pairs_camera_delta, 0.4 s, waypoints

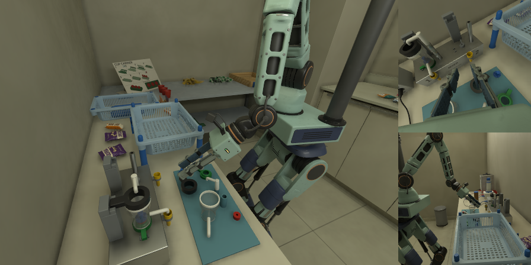R -44 113 569, -77 57 28, -5 -49 87, 37. Base. Camera 509, 3 -87 -49

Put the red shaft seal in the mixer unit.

position x=+130 y=+35 z=-47 rotation rx=+0.0 ry=+0.7 rz=-2.2 | base forward=+0 left=+0 turn_left=+0.0
